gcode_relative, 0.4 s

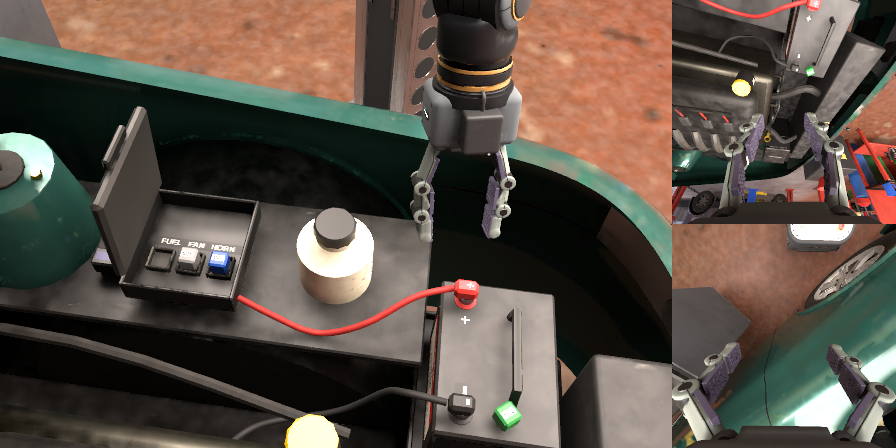R 532 -216 448, 0 0 -100, 0 100 0, 106. L 442 712 551, 18 28 -94, -85 52 -1, 55. Camera 767 950 1086, -34 -47 -81, -81 59 0

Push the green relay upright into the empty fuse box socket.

T1 G91 G1 X0.0 Y-0.1 Z0.0
T2 G91 G1 X-32.3 Y76.6 Z37.5 A3.8 B-2.3 C11.0 S41.7
